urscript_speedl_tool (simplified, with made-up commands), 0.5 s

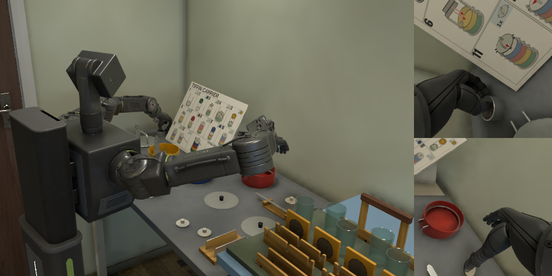R 242 661 1439, 12 98 17, 57 -21 80, 81, tips 13 -10 103, 18 89 104, 3 90 105, -11 90 102, -24 88 86. L -194 797 2028, -11 96 26, -82 6 -57, 14, tips 12 -26 105, 20 -53 105, 5 -53 105, -8 -34 55, -18 -33 50. Base. Camera 820, 1 38 93, 100 -2 0

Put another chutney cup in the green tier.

right: speedl(in_tool([0.000, 0.000, 0.000, 0.00, 0.00, 0.00]), a=5)
right: rq_move(0)
right: set_thumb([0.000, 0.000, 0.000])
right: set_index([0.000, 0.000, 0.000])
right: set_middle([0.000, 0.000, 0.000])
right: set_ring([0.000, 0.000, 0.000])
right: set_little([0.000, 0.000, 0.000])
left: speedl(in_tool([0.000, -0.001, 0.002, 0.00, 0.00, 0.00]), a=5)
left: rq_move(220)
left: set_thumb([0.002, -0.008, 0.000])
left: set_index([0.000, 0.004, 0.000])
left: set_middle([0.000, 0.004, 0.000])
left: set_ring([0.000, 0.000, 0.000])
left: set_little([0.000, 0.000, 0.000])
set_base([0.000, 0.000, 0.000])
